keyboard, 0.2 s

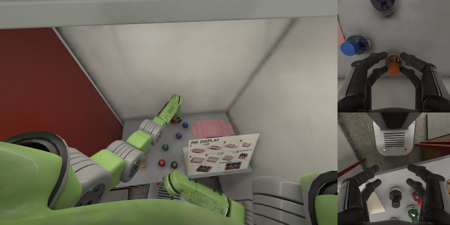R 25 801 25, 0 100 0, -99 0 14, 60, tips 18 -38 147, 18 37 147, -18 37 147, -18 -38 147. L 49 815 477, 0 100 -1, -100 0 -6, 25, tips 18 20 147, 18 -21 147, -18 -21 147, -18 21 147. Base. Camera 877, 0 82 57, 100 0 0

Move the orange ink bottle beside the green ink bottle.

L> f1 x5 thumb 0 0 -1 index 0 3 -2 middle 0 2 -2 ring 0 -2 -2
